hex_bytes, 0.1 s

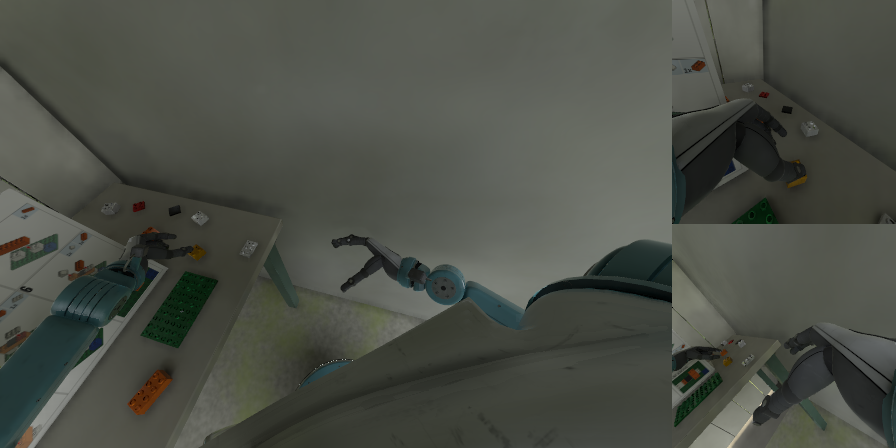R 12 481 230, -93 34 -17, -16 5 99, 96, tips 15 -12 123, 21 106 124, 4 106 125. L -403 496 294, 38 70 61, 84 0 -54, 34, tips 15 -13 125, 15 -80 126, 7 -43 74. Base. Camera 558, 0 81 58, 100 0 0

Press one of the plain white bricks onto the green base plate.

80080080080080080000080080080080080080080080080086A771892800800800A50800800800800800800800800800800800800
